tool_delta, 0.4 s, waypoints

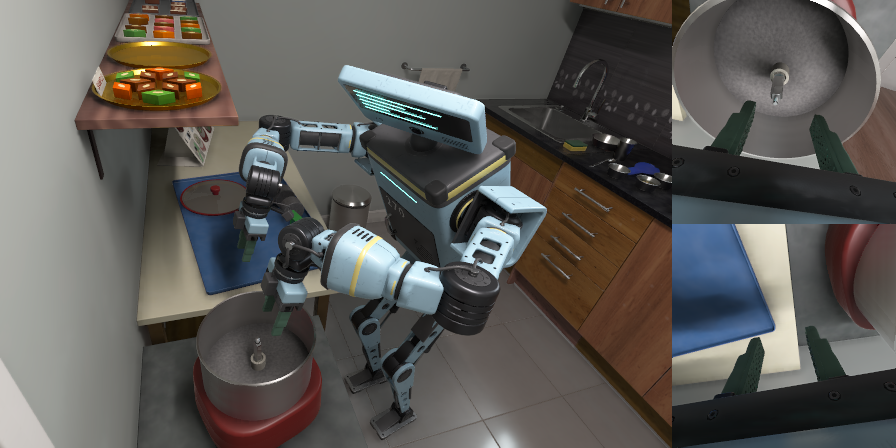R -172 698 828, -22 97 -9, 39 0 -92, 46. L -67 674 586, -24 96 -12, 39 -1 -92, 60. Base. Camera 870, 6 58 81, 99 -10 0

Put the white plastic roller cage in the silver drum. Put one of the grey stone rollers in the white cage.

R507428514497502488500 L550403483495501480500 B500500500
